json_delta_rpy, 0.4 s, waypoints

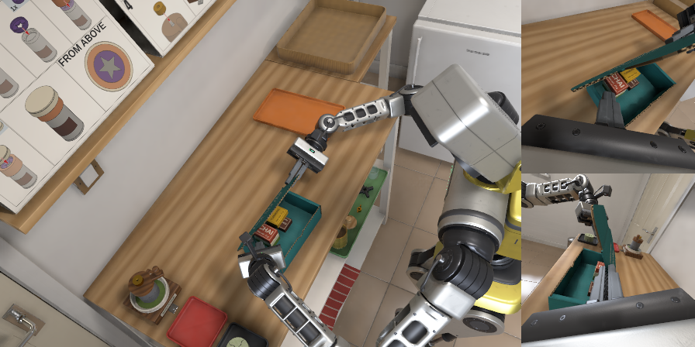R 517 19 143, 20 97 -16, 86 -9 51, 3. L 527 228 120, 45 -63 -64, -82 -58 0, 0. Base. Camera 134 677 1203, 36 -49 -79, -90 -40 -16

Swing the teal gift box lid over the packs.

{"right": {"position": {"x": -17.6, "y": 3.3, "z": -16.2}, "rotation": {"roll": -3.4, "pitch": -14.4, "yaw": 0.6}, "grip": 0.00}, "left": {"position": {"x": -3.1, "y": 15.5, "z": 39.2}, "rotation": {"roll": -0.1, "pitch": 0.4, "yaw": 1.5}}}
